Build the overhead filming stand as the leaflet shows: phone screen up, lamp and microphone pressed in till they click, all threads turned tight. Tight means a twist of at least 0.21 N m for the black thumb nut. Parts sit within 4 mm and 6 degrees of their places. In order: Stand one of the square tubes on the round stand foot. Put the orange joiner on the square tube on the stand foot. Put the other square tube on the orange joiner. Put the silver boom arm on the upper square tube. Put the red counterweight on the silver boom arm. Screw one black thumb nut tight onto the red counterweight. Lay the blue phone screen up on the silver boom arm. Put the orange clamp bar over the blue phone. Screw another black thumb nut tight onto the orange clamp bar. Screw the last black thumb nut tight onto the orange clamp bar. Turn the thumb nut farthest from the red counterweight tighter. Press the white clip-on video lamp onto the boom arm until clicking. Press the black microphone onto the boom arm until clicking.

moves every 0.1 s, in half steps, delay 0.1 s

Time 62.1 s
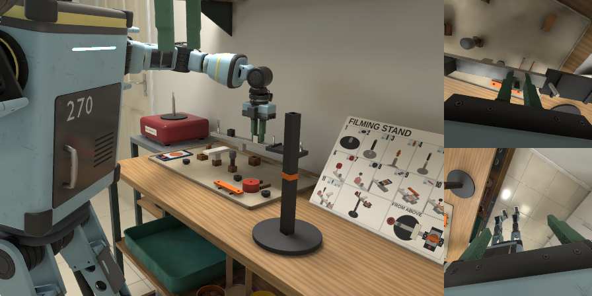C516 R487505390500600500477500403110e443485339 L533587570499600500573500432020e463517600

L512464447500504500500
L516452424500506500500
L520446414500506500500
L521442408498506499500
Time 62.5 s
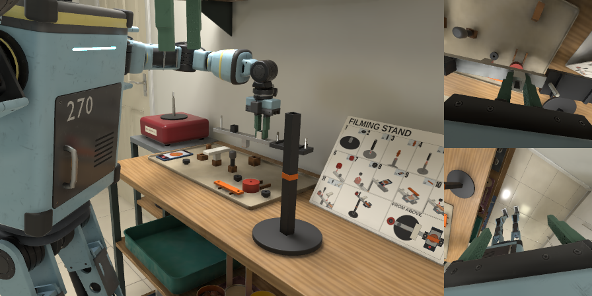C516 R487505390500600500477500403110e443485339 L535579558499600500571501430020e468516597

L524440407499506497500
L523440409499506497500
L523438409498508499500e555482453
L522436411500508500500e555476449
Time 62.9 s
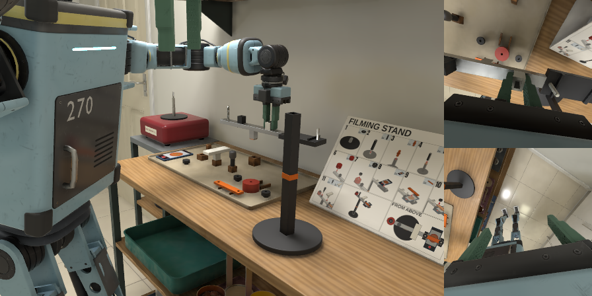C516 R487505390500600500477500403110e443485339 L541565536499600500567500426020e482514586

L522434411500506500500e554476443
L521434413500508500500e551478439
L520430414498508499500e548474437
L519432416498508499500e545470434
